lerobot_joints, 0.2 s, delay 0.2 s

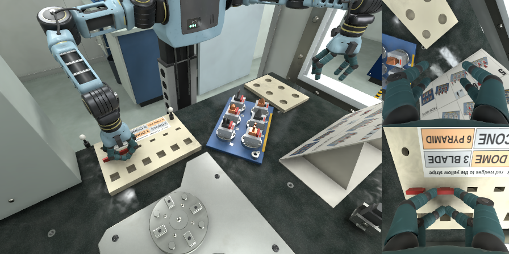R joints 66 93 -86 99 -92 70 99, 374 -510 39, 1 0 -100, 4 100 0, 25, tips 19 -20 130, 19 21 131, -19 5 126, -19 -5 126. L joints 92 27 -82 59 -93 98 81, 600 200 200, 0 1 -100, 66 75 1, 60, tips 19 38 131, 19 -38 131, -19 -38 131, -19 38 131. Torso joints 727. Base. Camera 819 -531 548, -59 39 -71, 57 82 -2
{"right_j1.pos": 66.1, "right_j2.pos": 93.5, "right_j3.pos": -85.5, "right_j4.pos": 99.2, "right_j5.pos": -91.8, "right_j6.pos": 70.0, "right_j7.pos": 98.7, "right_grip.pos": 23, "right_thumb_x.pos": 18.5, "right_thumb_y.pos": -20.2, "right_thumb_z.pos": 130.3, "right_index_x.pos": 18.6, "right_index_y.pos": 21.4, "right_index_z.pos": 130.9, "right_middle_x.pos": -18.6, "right_middle_y.pos": 5.3, "right_middle_z.pos": 125.7, "right_ring_x.pos": -18.6, "right_ring_y.pos": -5.4, "right_ring_z.pos": 125.7, "left_j1.pos": 92.0, "left_j2.pos": 27.0, "left_j3.pos": -82.1, "left_j4.pos": 59.1, "left_j5.pos": -93.4, "left_j6.pos": 98.4, "left_j7.pos": 80.8, "left_grip.pos": 54, "left_thumb_x.pos": 18.6, "left_thumb_y.pos": 37.9, "left_thumb_z.pos": 130.5, "left_index_x.pos": 18.6, "left_index_y.pos": -38.1, "left_index_z.pos": 130.8, "left_middle_x.pos": -18.6, "left_middle_y.pos": -38.3, "left_middle_z.pos": 130.9, "left_ring_x.pos": -18.6, "left_ring_y.pos": 38.1, "left_ring_z.pos": 130.8, "t1.pos": 727.3, "forward.pos": 0.0, "left.pos": 0.0, "turn_left.pos": 0.0}

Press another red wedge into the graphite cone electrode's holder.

{"right_j1.pos": 68.6, "right_j2.pos": 95.5, "right_j3.pos": -81.7, "right_j4.pos": 102.0, "right_j5.pos": -90.7, "right_j6.pos": 76.3, "right_j7.pos": 99.3, "right_grip.pos": 10, "right_thumb_x.pos": 18.5, "right_thumb_y.pos": 1.8, "right_thumb_z.pos": 121.7, "right_index_x.pos": 18.6, "right_index_y.pos": -11.6, "right_index_z.pos": 114.8, "right_middle_x.pos": -18.6, "right_middle_y.pos": -9.7, "right_middle_z.pos": 117.0, "right_ring_x.pos": -18.6, "right_ring_y.pos": 9.6, "right_ring_z.pos": 116.9, "left_j1.pos": 92.0, "left_j2.pos": 27.2, "left_j3.pos": -82.0, "left_j4.pos": 59.3, "left_j5.pos": -93.3, "left_j6.pos": 98.4, "left_j7.pos": 80.8, "left_grip.pos": 53, "left_thumb_x.pos": 18.6, "left_thumb_y.pos": 38.2, "left_thumb_z.pos": 130.5, "left_index_x.pos": 18.6, "left_index_y.pos": -38.2, "left_index_z.pos": 130.8, "left_middle_x.pos": -18.6, "left_middle_y.pos": -39.3, "left_middle_z.pos": 130.9, "left_ring_x.pos": -18.6, "left_ring_y.pos": 38.3, "left_ring_z.pos": 130.8, "t1.pos": 727.4, "forward.pos": 0.0, "left.pos": 0.1, "turn_left.pos": 0.0}
